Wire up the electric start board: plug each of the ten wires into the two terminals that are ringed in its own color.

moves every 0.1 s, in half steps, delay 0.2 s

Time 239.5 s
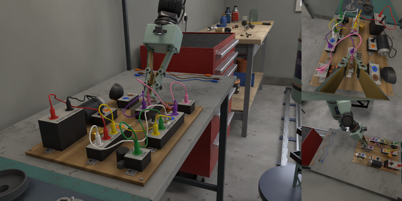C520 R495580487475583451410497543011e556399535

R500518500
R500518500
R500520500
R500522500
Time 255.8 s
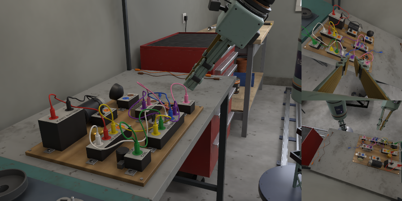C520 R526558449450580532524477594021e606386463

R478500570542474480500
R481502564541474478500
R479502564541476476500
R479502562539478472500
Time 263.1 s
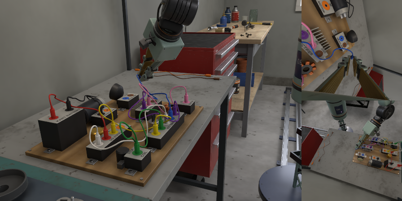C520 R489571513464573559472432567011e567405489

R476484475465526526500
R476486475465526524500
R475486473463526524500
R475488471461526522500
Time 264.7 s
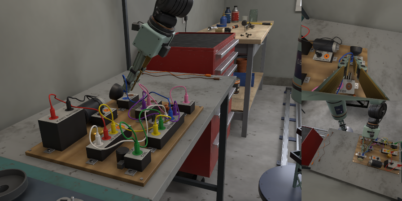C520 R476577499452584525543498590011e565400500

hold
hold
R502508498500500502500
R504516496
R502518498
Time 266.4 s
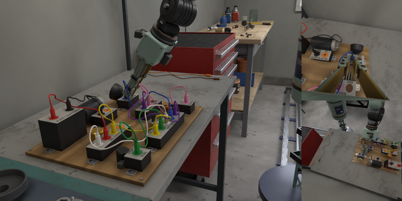C520 R476582499449582526543498590011e562405497

R502516500
R502510500
R502502500
hold
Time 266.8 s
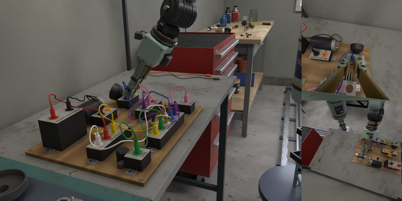C520 R476583499449582526543499590011e562406497

R502502500
hold
hold
R500500500498500498510
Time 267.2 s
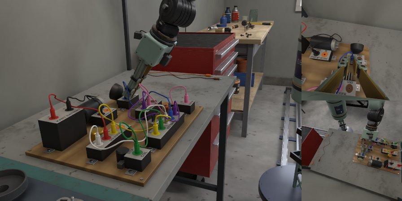C520 R476583499449582525543499590011e562405498

hold
hold
R498500498
hold
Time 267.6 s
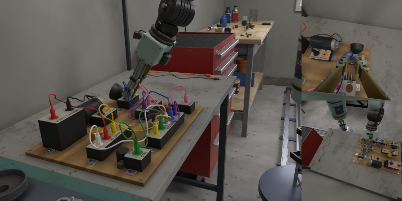C520 R476583499450583525543499590021e562405498

hold
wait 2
R506490499
R513478495
R523456488
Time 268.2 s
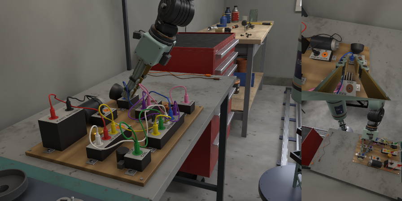C520 R475583499450583525543499590021e562405498

R532440485502500498500
R548420487506504497500
R563410495511506495500
R577420518519510490500
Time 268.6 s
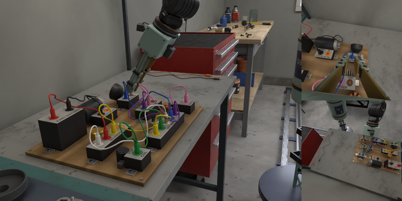C520 R480575497450583525543499590021e567398498

R584438545528516483500
R583470571533520473500
R579494589534522465500
R572510596530522459500
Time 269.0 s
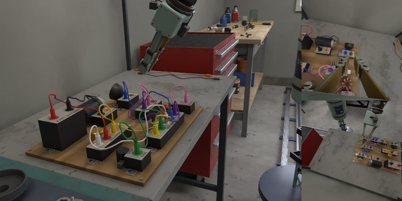C520 R494558500456582536547487587021e580385496

R567518592527522455500
R561516585519520452500
R558518581513520451500
R554518580505520450500
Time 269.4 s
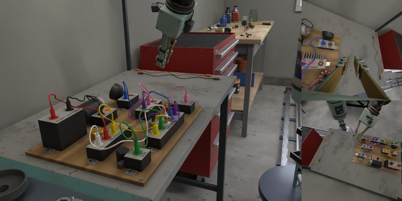C520 R509558519483581556551458575021e576388498

R552520578499520450500
R548520577493520451500
R548520576487518452500
R546518575481518454500
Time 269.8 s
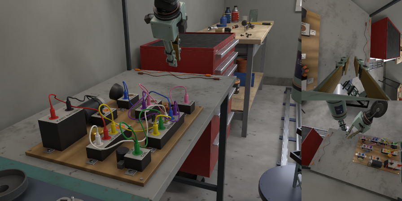C520 R521562535517578560542439568021e565396508

R546518575477518455500
R546520575472518461500
R547522573468516464500
R547520573463516468500
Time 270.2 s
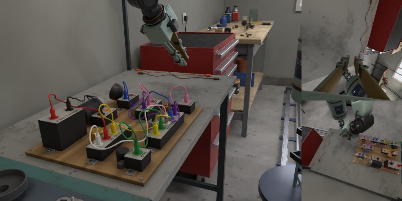C520 R530565550548575546530437571021e554404526

R547522573461516470500
R548524576458518475500
R548526576458518479500
R552526576458516483500
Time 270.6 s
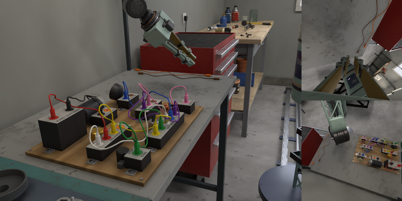C520 R540570565569569521525450583021e546412550

R552530576455516487500
R554534574455516491500
R555538572458516496500
R549538553466514498500
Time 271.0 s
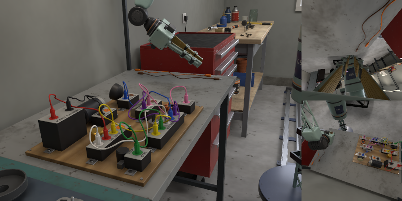C520 R551575581578562491531475592021e543421579

R539534534476510499500
R525528513488504501500
R514518501
R506510497
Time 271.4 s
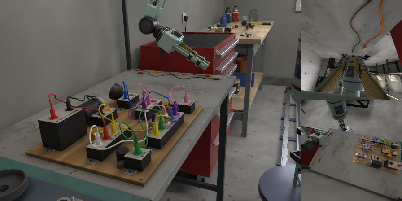C520 R560583593577555467540499592021e545431604

R502506498502498500500
hold
hold
hold
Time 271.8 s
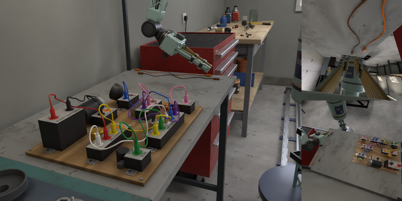C520 R563586593577554466540500592021e544433605

hold
hold
R506504497
R515510494
R525520489
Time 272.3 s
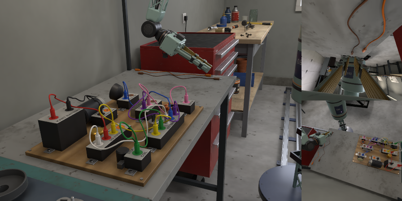C520 R563586593577554466540500592021e544433605

R532528485500502500500
R532532485
R523528490
R515522494
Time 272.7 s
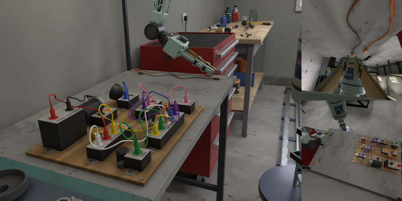C520 R567590591577554466540500591021e543434605

R508514497500500500500
R502508498
R500504500
hold
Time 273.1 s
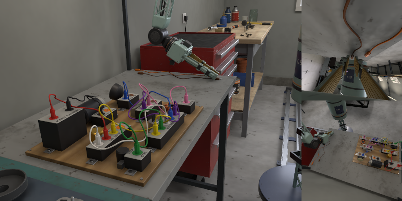C520 R571595589577554466541500591021e542437606

R500500500500500500478
hold
hold
hold
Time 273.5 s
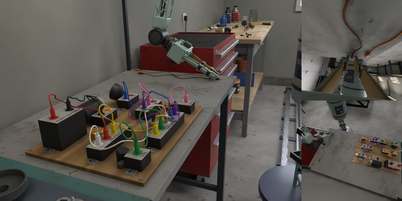C520 R571595589577554466541500591021e542438606

hold
hold
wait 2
R500488500
R498476498498500502500
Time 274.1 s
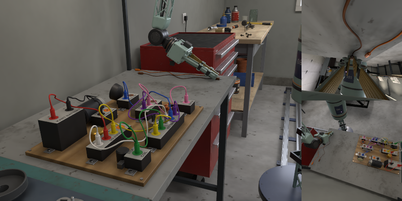C520 R571595589577554466541500591011e542438606

R488458485491498509500
R473446469482498514500
R455440449473496523500
R444444436467494531500
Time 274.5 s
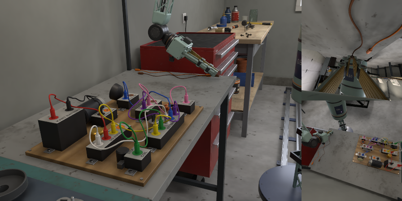C520 R569589587575556464540506592011e544433605

R439450431464494534500
R441456429464494536500
R443462432466494539500
R445464432468494541500
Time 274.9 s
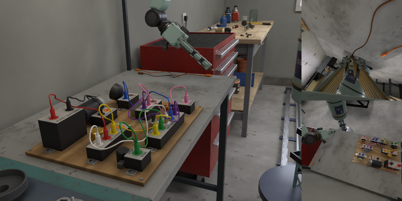C520 R558578574564563456529533590011e549418598

R445466434469492543500
R445468434471492543500
R445470434475490546500
R447470434477490546500
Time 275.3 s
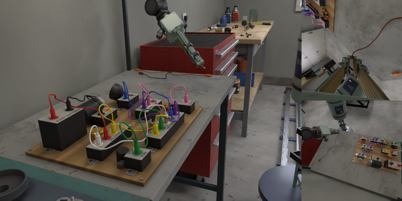C520 R546570560549569447509557582011e553407592

R449470432481488548500
R447470430483488548500
R445470428487486549500
R445472428489486549500
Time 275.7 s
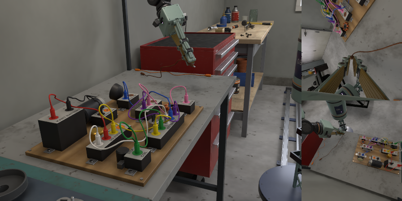C520 R535564546532574441481566572011e559397585

R444474426491484549500
R444474424495484550500
R438474419499484548500
R437476415501482548500
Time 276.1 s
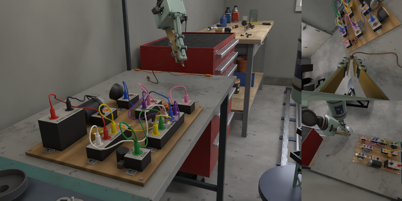C520 R524558530514578439450559564011e564388576

R431478408505480549500
R430484404507480547500
R430508404511482545500
R433538410513482544500
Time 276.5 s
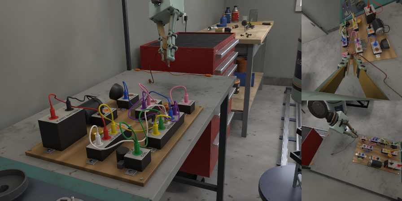C520 R510554512497581441425537555011e568381562

R453570435512484537500
R476588463513486530500
R493582487508490521500
R498566496505496513500
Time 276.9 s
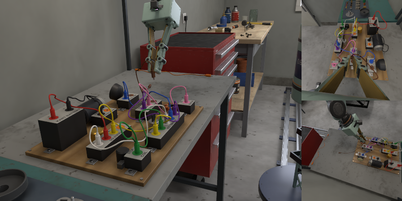C520 R499563496483584448412511546011e566384546

R502542500503498506500
R502528500
R500514500
R500506500
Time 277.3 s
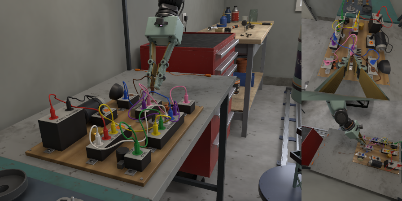C520 R499575495478584450410502543011e559393542

hold
hold
hold
hold
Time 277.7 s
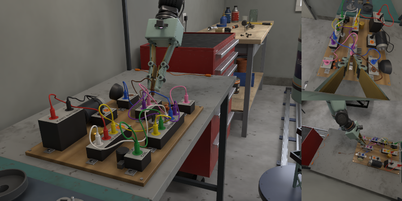C520 R499576495478584450410501543011e558394541

hold
R502510504
R503518506500500502500
R502518504
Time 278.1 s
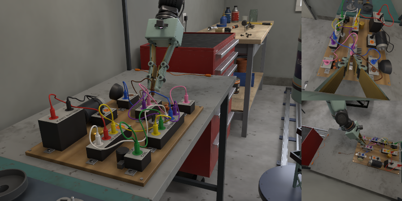C520 R499576495478584450410501543011e558394541

R500512498
R498508496
R496508496
R498508498
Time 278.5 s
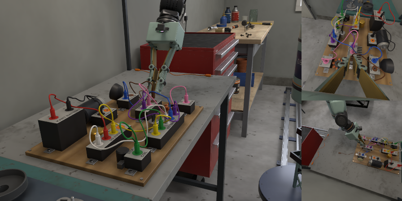C520 R499580496477584450410501543011e556397542

R500510498
R500514498
R500516500
R498518500
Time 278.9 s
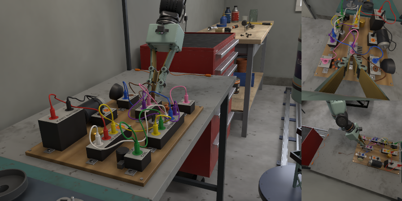C520 R499581495477584450410501543011e555398541

R498520498
R500522498
R500520498
R500522500
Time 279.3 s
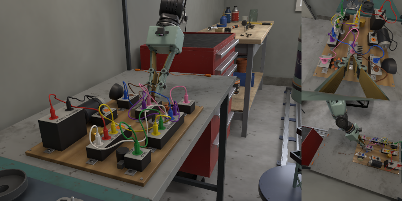C520 R499582495477583449409501542011e554400542

R500520500
R500512500
R500506500504502498500
R500504500
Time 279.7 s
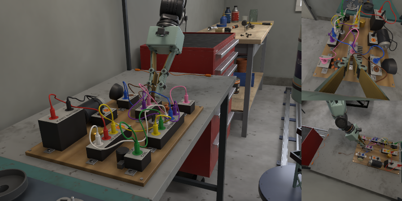C520 R499583495477582448409501542011e553400542

hold
hold
R500502500500500500511
R500500498
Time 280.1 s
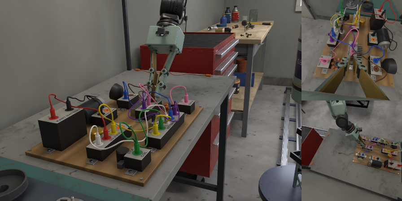C520 R499582495477583450410501543011e554400541

hold
hold
hold
hold
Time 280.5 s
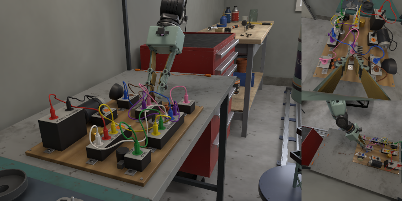C520 R499582495477583450410501543022e554400541

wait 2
R501492506
R506480515
R513458530
R519442544
R519426568502496496500
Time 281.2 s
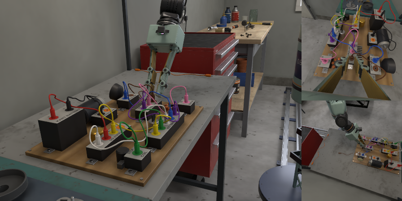C520 R499581496477583450410500543022e555398542

R515426584507492495500
R503452583513490491500
R490484571519490490500
R479504564523490490500
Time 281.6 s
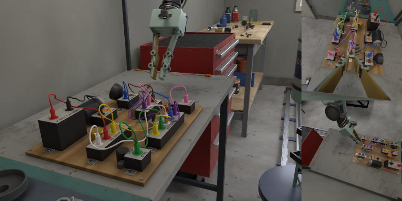C520 R503567509478584451409500541022e564385552

R480506558525492491500
R485506549527494491500
R484510539527496491500
R484512535529496491500
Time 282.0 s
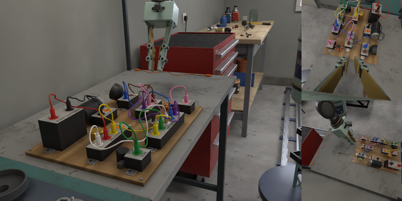C520 R500565523486591461406501535022e567383555

R486510533529496491500
R487510531531496491500
R487510529531496491500
R487512527533494491500
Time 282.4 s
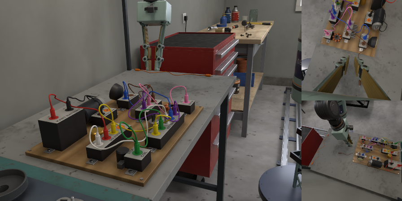C520 R497566531494597478405501532022e566384551

R487514529537494492500
R487514531541496490500
R486516533545496489500
R484518535550494487500
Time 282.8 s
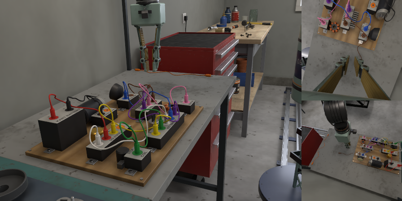C520 R495568537501600498404501529022e563388544

R484522537554494488500
R482526534557494490500
R484528535557494490500
R484530533557494490500
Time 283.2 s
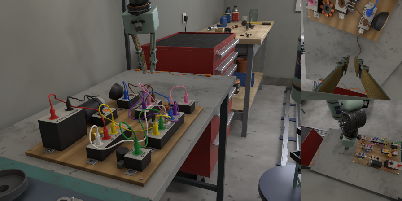C520 R492572544510595528403502526022e556398532

R486534533557494490500
R491540529555492492500
R495538524545492495500
R500530516526496497500
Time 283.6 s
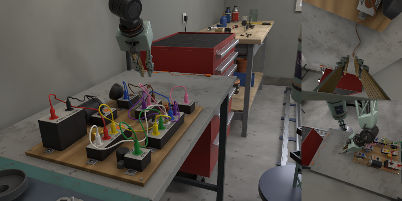C520 R489578551516578561403502523022e547419518

R501520510512498499500
R501510506
R500506502
R500502500
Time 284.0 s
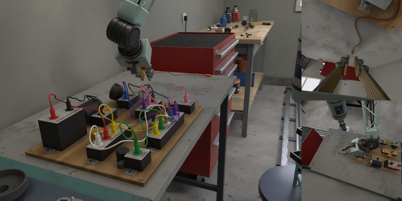C520 R489584555517564575402501521022e541435511

hold
hold
hold
hold
R501506506
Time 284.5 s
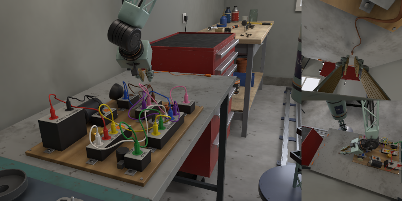C520 R489584555516563576402500521022e541435511

R503514514
R507526527
R509534533502500500500
R507536531
R503532524
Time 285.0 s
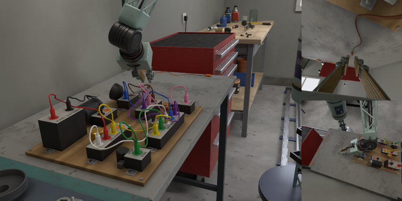C520 R490587558516563576402500521022e540437513

R503522514
R503516508
R502508502
R500502502
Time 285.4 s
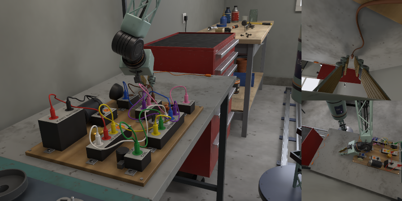C520 R491594563516562576402500521022e538441515

hold
R500500500500498500478
hold
hold
